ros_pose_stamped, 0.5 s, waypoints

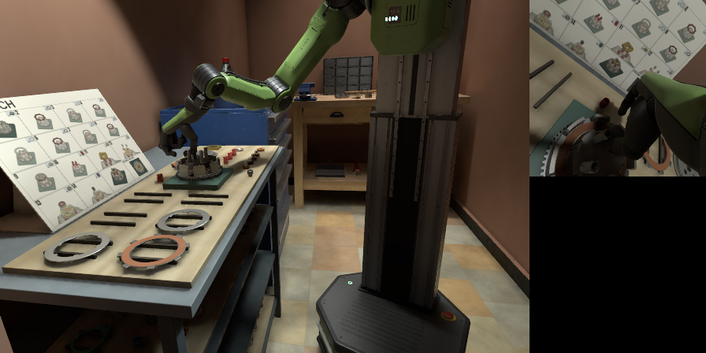R 498 -457 900, -6 -1 -100, 43 -90 -2, 10, tips 18 29 106, 18 64 108, 7 44 71, -10 41 63. Base. Camera 1071 253 1121, -76 -57 -31, -59 81 -5
pose: {position: {x: 0.4985, y: -0.4571, z: 0.8996}, orientation: {x: -0.975, y: -0.219, z: 0.028, w: 0.002}}
gripper: {position: 0.0095}
thumb: {thumb_x: 0.0176, thumb_y: 0.0293, thumb_z: 0.1065}
index: {index_x: 0.0177, index_y: 0.0641, index_z: 0.1077}
middle: {middle_x: 0.0066, middle_y: 0.0436, middle_z: 0.0712}
ring: {ring_x: -0.0099, ring_y: 0.0409, ring_z: 0.0631}
base: {forward: 0.0000, left: 0.0000, turn_left: 0.000}

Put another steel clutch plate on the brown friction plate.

pose: {position: {x: 0.4985, y: -0.4567, z: 0.9424}, orientation: {x: -0.985, y: -0.173, z: 0.010, w: -0.005}}
gripper: {position: 0.0092}
thumb: {thumb_x: 0.0174, thumb_y: 0.0288, thumb_z: 0.1066}
index: {index_x: 0.0178, index_y: 0.0642, index_z: 0.1077}
middle: {middle_x: 0.0066, middle_y: 0.0434, middle_z: 0.0742}
ring: {ring_x: -0.0099, ring_y: 0.0406, ring_z: 0.0655}
base: {forward: 0.0002, left: 0.0000, turn_left: 0.000}
